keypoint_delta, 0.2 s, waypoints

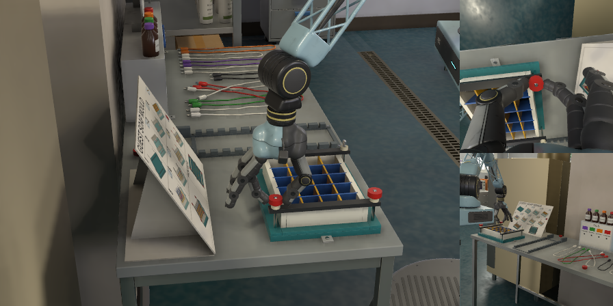R 87 751 1307, -5 100 0, -100 -5 4, 24, tips 0 -25 175, 30 97 176, 0 22 178, -30 96 175. Base. Camera 1736, -1 44 90, 100 2 0

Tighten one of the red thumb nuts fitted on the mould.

R499500499484499494520501518t500522491i500499500m500466483r500499501 B500500500
